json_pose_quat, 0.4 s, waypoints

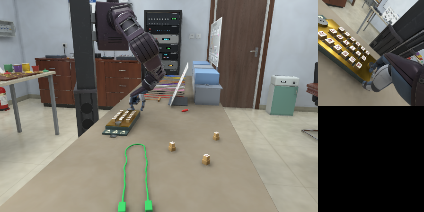R 127 -208 39, 0 1 -100, -91 41 0, 18, tips 13 16 104, 12 56 104, 5 36 62, -8 34 55, -18 33 50. Base. Camera -74 -1239 359, 28 92 -28, 96 -29 1
{"arm": {"position": [0.127, -0.208, 0.039], "rotation": [0.003, -0.544, 0.839, 0.003], "gripper": 0.018, "thumb": [0.013, 0.016, 0.104], "index": [0.012, 0.056, 0.104], "middle": [0.005, 0.036, 0.062], "ring": [-0.008, 0.034, 0.055], "little": [-0.018, 0.033, 0.050]}, "base": [0.000, 0.000, 0.000]}

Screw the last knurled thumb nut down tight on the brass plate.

{"arm": {"position": [0.117, -0.215, 0.039], "rotation": [0.003, -0.545, 0.839, 0.002], "gripper": 0.023, "index": [0.008, 0.067, 0.105], "middle": [0.005, 0.037, 0.062]}}
